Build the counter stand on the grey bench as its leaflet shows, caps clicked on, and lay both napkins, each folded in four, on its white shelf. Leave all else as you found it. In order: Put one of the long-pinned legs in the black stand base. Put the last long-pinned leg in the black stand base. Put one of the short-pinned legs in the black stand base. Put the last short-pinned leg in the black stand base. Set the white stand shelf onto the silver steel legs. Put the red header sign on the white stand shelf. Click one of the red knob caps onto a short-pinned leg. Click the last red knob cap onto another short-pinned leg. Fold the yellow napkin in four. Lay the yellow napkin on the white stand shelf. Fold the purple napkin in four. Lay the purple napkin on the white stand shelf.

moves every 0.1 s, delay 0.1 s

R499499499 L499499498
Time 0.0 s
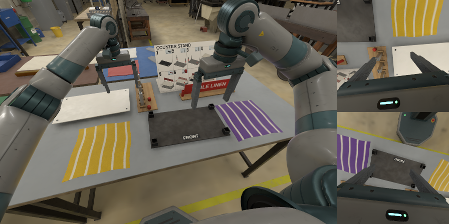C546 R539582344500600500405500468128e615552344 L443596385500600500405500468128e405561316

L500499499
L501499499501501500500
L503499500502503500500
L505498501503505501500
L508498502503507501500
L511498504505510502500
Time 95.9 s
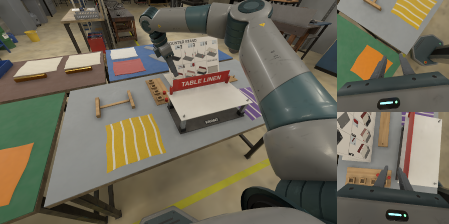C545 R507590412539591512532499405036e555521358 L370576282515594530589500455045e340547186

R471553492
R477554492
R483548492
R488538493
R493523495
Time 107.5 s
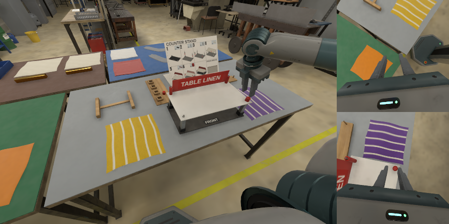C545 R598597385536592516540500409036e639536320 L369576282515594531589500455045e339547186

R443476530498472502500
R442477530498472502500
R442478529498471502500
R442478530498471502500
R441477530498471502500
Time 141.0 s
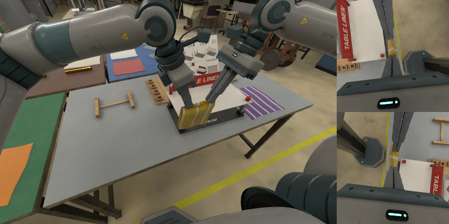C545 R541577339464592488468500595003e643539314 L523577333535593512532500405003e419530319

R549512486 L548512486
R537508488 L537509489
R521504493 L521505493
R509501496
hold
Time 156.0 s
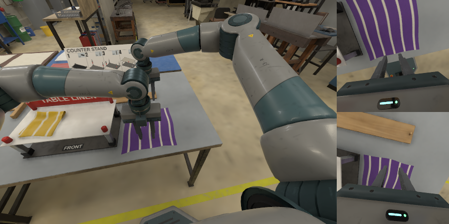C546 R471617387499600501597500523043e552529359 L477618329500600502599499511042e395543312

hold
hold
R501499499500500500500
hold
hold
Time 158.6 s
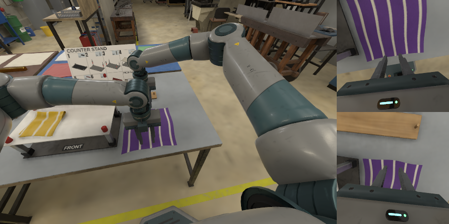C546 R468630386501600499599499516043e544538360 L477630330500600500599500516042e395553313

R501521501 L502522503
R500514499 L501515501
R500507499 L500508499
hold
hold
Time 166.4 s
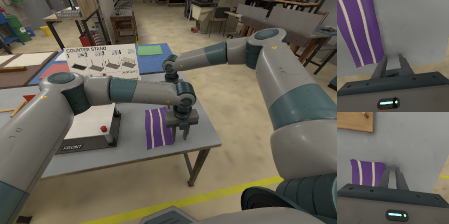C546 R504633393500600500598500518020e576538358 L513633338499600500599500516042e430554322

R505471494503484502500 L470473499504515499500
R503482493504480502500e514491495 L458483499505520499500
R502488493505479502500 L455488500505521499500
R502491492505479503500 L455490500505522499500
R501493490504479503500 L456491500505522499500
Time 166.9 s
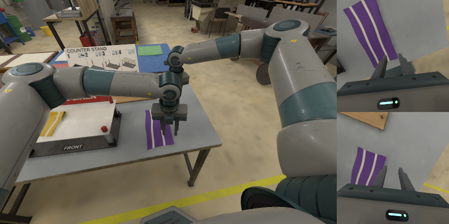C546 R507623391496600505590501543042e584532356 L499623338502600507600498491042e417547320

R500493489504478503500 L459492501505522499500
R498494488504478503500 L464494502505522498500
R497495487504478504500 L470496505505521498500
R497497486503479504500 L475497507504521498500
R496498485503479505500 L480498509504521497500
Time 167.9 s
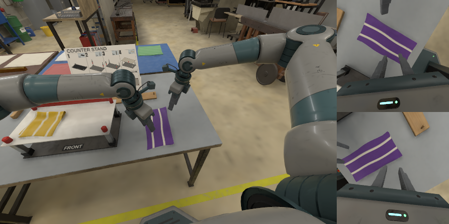C545 R505621380479597508544502590042e598534351 L477621345518597514572497431042e386548308

R493502480502479505500 L494502514504522496500e488510493
R492502479502478505500 L496502515504522496500e490508494
R491502478502478505500 L496502515504522496500
R491502478501478506500 L497503515504521495500
R491503477501479506500e505508499 L499503516504521495500
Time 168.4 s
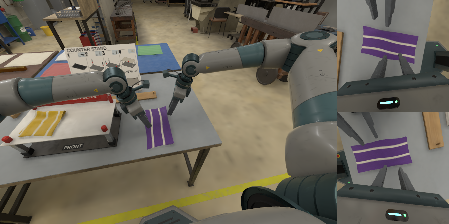C546 R501621371470595502512501599042e602537350 L475622352528595512545498411042e381552305

R491504478501479505500 L500504516503521495500
R491503481501482504500 L500503513503518496500
R493503485501486503500 L500503509502514497500
R496501490500492502500 L500500505502508498500
hold
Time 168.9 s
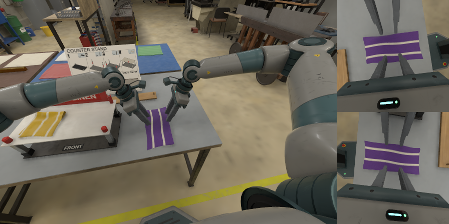C546 R498624363464593495485500599042e603541350 L475624359537593506519499402042e381557304

R500498498500499501500 L500499500501501500500
L499499499
R499499499
hold
hold
hold
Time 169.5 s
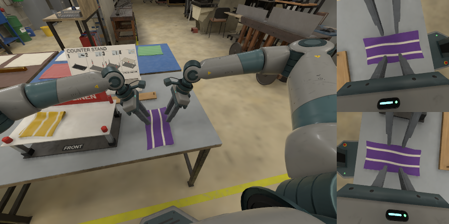C546 R498624363463593494483500599042e604542350 L475624359537593506517500401042e381558304

hold
R497509498 L500509499
R493519497 L500520499
R491529497 L501530498
R490532497 L501532499
R494527497 L500527498
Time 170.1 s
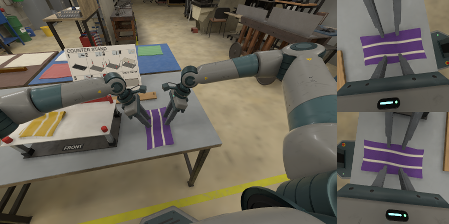C546 R496631363463593494483500599042e602544351 L475631359537593506517500401042e381562304

R497518498 L500518498
R499509499 L500508498
hold
R500504499
hold
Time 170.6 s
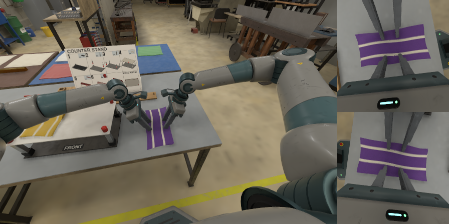C545 R494637363463593494483500599042e599549353 L475636359537593507517500401042e382566304

hold
R500503499e495497502
R500502499500500499490e495497502 L500503498500500500490
R500502499500500499490 L500503498500500500490
R500503498500500500490 L500504498500500500490
R500502499 L499503499499500501490
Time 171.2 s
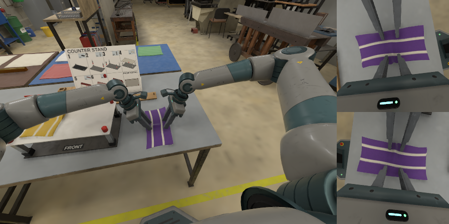C545 R494636363463593494483500599042e599548353 L475636359538592507517500402032e382566304

L499503499499500501490
R500502499500500499490 L499503499500500501490
R500503499500500499490 L499504498500500500490
R500502499500500499490 L499503498500500500494
R500502499500500500490 L499503498499500500493
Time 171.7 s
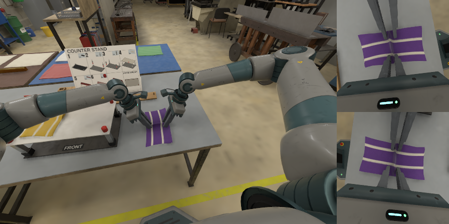C545 R494636363463593494483500598016e599548353 L475636359537593507517500402007e382566304

R500502499500500500492
R500503499500500500493
R500502499
R500501499 L499502498
R500500499 L499501499
hold
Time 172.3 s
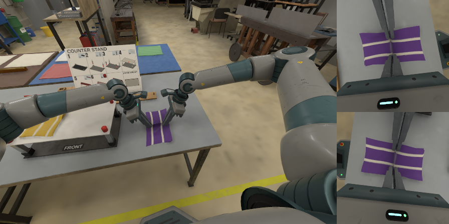C545 R494636362463593494483500598006e599548353 L475636359537592506517500402005e382566304

hold
L500500498
R500499499
hold
R500498499500500500495 L499499499
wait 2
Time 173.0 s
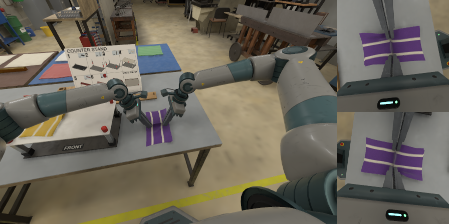C545 R494636362463593493483500598003e599548352 L475636359537593506517499402005e382566304

L500499499501500500495
R500499499
hold
hold
hold
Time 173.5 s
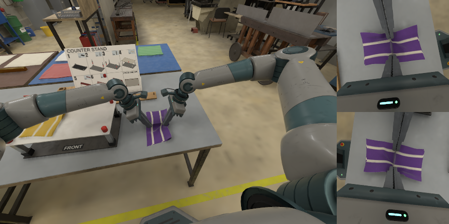C546 R495636362463593493483500598002e599548352 L475636359537593507517500402002e382566304

R498488498 L497489497
R496476497 L495476496
R493460495 L492460495
R491450493 L490450494
R489444493e491470500 L489444493
R488442492500500499500 L488442492
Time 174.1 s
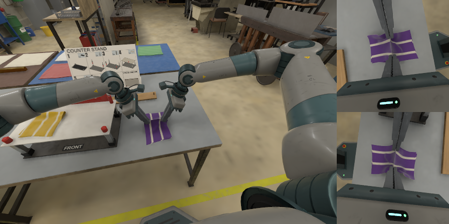C546 R493625361463593494483500599002e599542352 L473625358537592507518500402002e379559303

R486442490e493479500 L486443490e490466493
R483443486e487470500 L483443487e488466489
R480445482e482466500 L479445483499501500500e485468486
R476446478500500500500 L476446478
R472449473500501500500 L472449473
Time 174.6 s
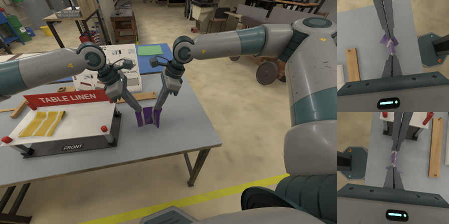C546 R485597356463593494483500599002e593525351 L465597352537593507517500401002e371542296

R469453469 L469452470500501500500
R466457465500501500500 L465457467
R463462463e461468499 L462462464499502501500
R459469460500501500500e456469498 L459469461
R456476458e451472498 L456477458
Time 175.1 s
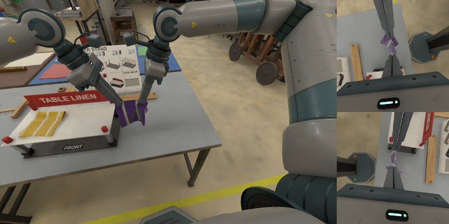C545 R473579344463593495484500599002e582513351 L453579341537593507516501401002e362534285

R454486456e447477498 L453486456
R453493456e445480497 L452494456
R453502457e442485496 L452502457
R453507458e440489495 L452508457
R453512458e439492493 L453512457499501500500
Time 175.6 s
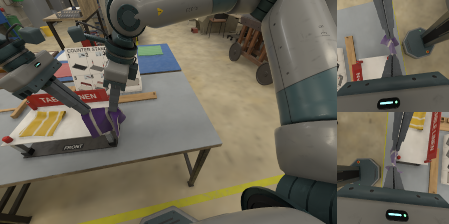C545 R452573325464593495485500599002e559501350 L433573322537593506515500401002e348534264

R453514458 L453513457
R454515458 L453514458
R456514459 L455513459
R463512465 L462511465
R471509474 L471508473500500501500
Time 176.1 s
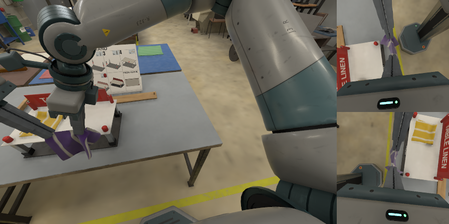C545 R432579307464593495485500599002e532498345 L412579304538592506515500401002e338542236

R484505485 L484505485
L494502493
hold
R502500500
hold
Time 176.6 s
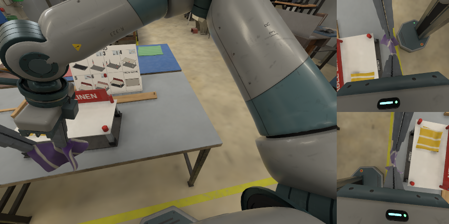C545 R424582300463593495485500599002e522498342 L404582297537593505515500401002e336545225

hold
hold
R502499500 L502499500
R503499500 Le500497500
hold
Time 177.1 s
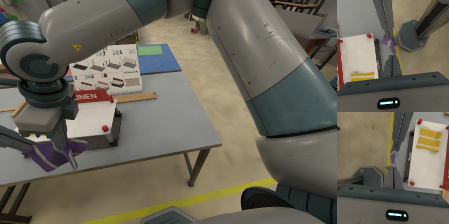C545 R424582300463593495485500599002e522498342 L404582297537593506515500401002e336544225

L502498500
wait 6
L501499499
hold
hold
R502510503 L501510503
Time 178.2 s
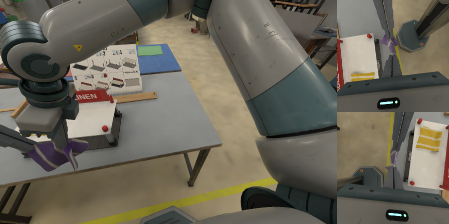C545 R424582300463593495485500599002e522498342 L404582297537593506515500401002e336544225

R502521508 L502521508
R502532516e498519510 L501531516
R500534524 L500534523
R499528533 L498528533
R497520540 L497520540
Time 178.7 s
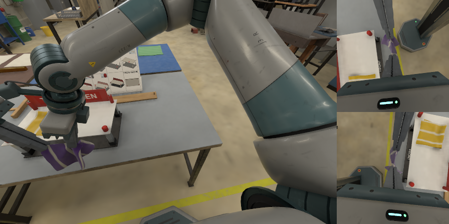C545 R424593306463593495485500599002e522504345 L404593303538592505514499401002e336547228

R496512545 L495512545
R496509547 L495509546e508501537
R495507547e507520510 L494507547
R495507547 L494506546
R495507545 L494506545
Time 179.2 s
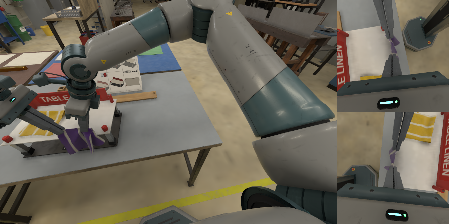C545 R421598326463593494485500599002e526514350 L401598323538592505514499401002e339548243

R495508544 L495508544
R495509543 L495509543
R496509542 L495509541
R496509540 L495510539
R496509538 L495510538
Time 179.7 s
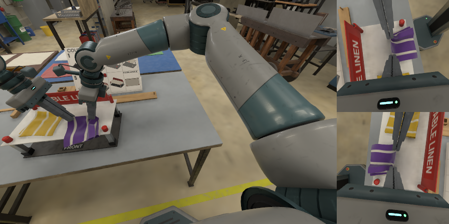C545 R418603346463593494485500599002e527523354 L398602343538592505514499401002e344550258

R496509535 L496509535
R497508530 L496507530
R499505519 L498504519
R500502509
hold
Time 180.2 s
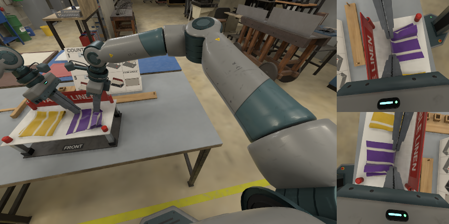C546 R416606359463593494485500599002e525530355 L396606356538592505515500401002e350552270

L501499499
R502499499
hold
R502499500500500500518 L501499500500500500518
hold
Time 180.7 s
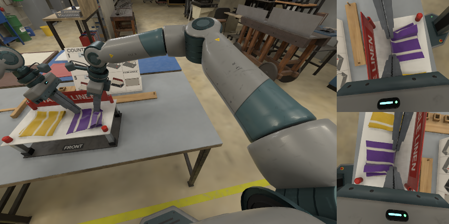C545 R416606359463593495485500599002e525530355 L396606356538592506515500401004e350552270

R501499499
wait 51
L502498500
hold
hold
L502499499
hold
hold
R501496508 L500498503
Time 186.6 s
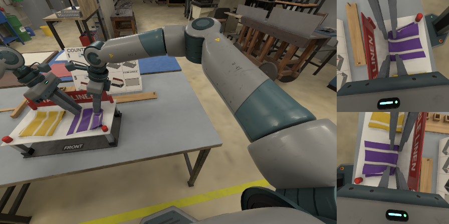C545 R416606359463593495485500599020e525530355 L397606356538592506515500401020e350552270

R501491515 L499496507
R501478512 L499493512
R502466500500500500520e499483496 L498491513
R504456482e503471494 L499484508500500501500
R507454466 L500478501
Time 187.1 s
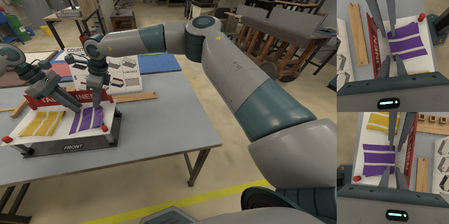C546 R416599362463593495485500599039e526525354 L396604360538592505515500401020e352551273

R508453457 L502473493
R508453455 L503473487
R508453456 L502473481
R508453455 L501474477500500500520
R509453456 L498476473
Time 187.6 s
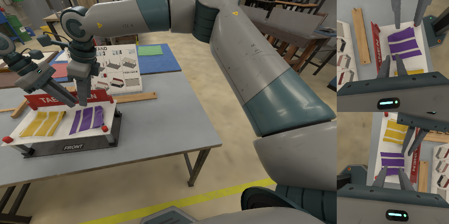C545 R418580346463593495485499599040e529512351 L396595357537593506515500401020e351547272

R509453455 L495476473
R509454455e502468483 L491477473
R509455456e502468482 L488478474
R512461461 L487479474
R516472471 L486478475
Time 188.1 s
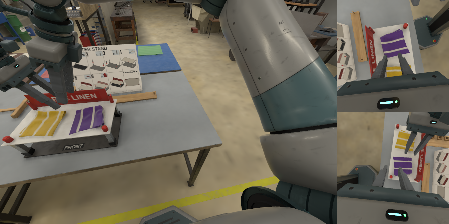C545 R422560327463593495485499599040e531497343 L393585346537593506515500401040e346543262

R522497495 L487478475e493490481
R525520519 L487478476
R527536536 L487479477
R526539539 L488482479
R522535535 L491485481
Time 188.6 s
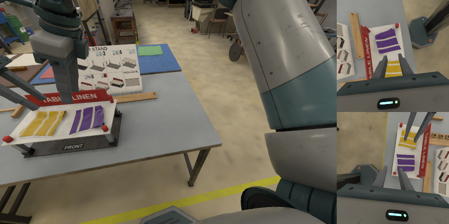C545 R430560327463593495485499599040e539496345 L386575336537593506515500401040e343539253

R518528527 L494488485
R512517516 L496492491
L499496496
hold
hold
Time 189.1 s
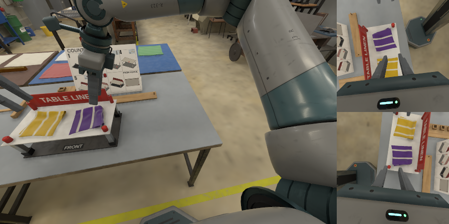C545 R437571338463593495485500599040e546505351 L383571330537593506515500401040e341538248

hold
hold
hold
hold
hold
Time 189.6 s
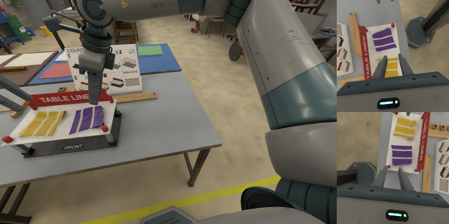C545 R437571338463593495485500599040e546505351 L383571330537593505515500401040e341538248

hold
hold
